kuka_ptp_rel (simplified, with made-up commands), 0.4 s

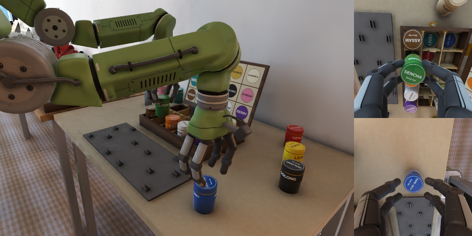R joints 22 -13 37 77 135 126 -66, 426 -334 879, 0 0 -100, -100 0 0, 50, tips 18 -33 146, 18 33 146, -18 33 147, -18 -33 146. L joints -17 33 1 63 138 121 -24, 584 44 907, 0 0 -100, 100 0 0, 34, tips 19 25 146, 18 -25 146, -18 -24 146, -18 24 146. Torso joints 826. Base. Camera 93 -632 1189, 59 71 -39, 77 -63 1

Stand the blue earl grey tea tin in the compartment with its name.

R: PTP_REL {A1 -0.07, A2 1.33, A3 -3.97, A4 -1.14, A5 3.52, A6 -5.92, A7 3.59}
R: GRIP(49.3)
R: SET_index({index_x 0.0, index_y -1.1, index_z 0.0})
R: SET_middle({middle_x 0.0, middle_y -1.1, middle_z 0.0})
L: PTP_REL {A1 -0.05, A2 -0.63, A3 -0.49, A4 0.11, A5 0.88, A6 -1.54, A7 0.93}
L: GRIP(19.0)
